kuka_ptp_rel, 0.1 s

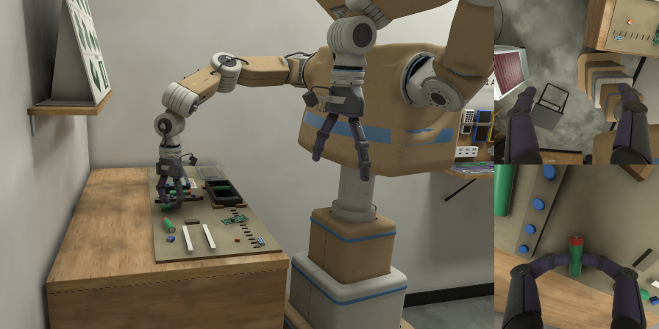R joints 93 0 -126 47 -63 24 35, 502 -175 15, 0 0 -100, -30 95 0, 13, tips 0 -16 130, 0 13 130. L joints 140 40 -112 136 -71 33 -86, 279 255 233, 0 0 -100, 0 -100 0, 126, tips 0 75 146, 0 -74 147. Torso joints 500. Base. Camera 757 848 413, -42 -88 -25, -91 42 4

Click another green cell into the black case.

R: GRIP(0.0)
